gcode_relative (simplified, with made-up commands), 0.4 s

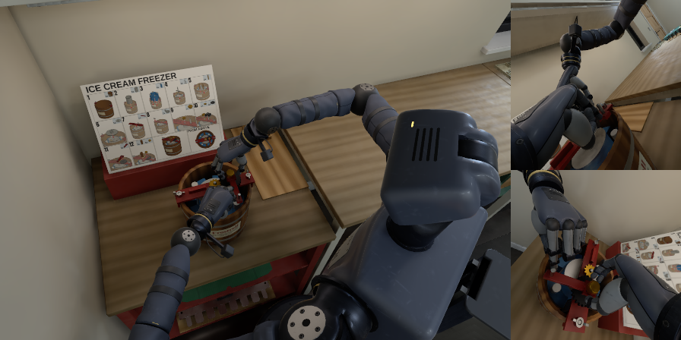R 529 -68 251, -1 -1 -100, 64 77 -1, 35, tips 14 22 124, 23 72 126, 7 72 125, -10 40 66, -21 39 60. L 461 -8 237, 14 -66 -74, -17 72 -67, 0, tips 21 -44 80, 17 -48 125, 6 -44 74, -10 -40 67, -22 -39 60. Base. Camera 101 396 1063, 36 -51 -78, -76 -64 6

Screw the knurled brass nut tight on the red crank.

T1 G91 G1 X-0.2 Y-0.3 Z-0.4 A0.0 B-0.2 C36.8 S35.4
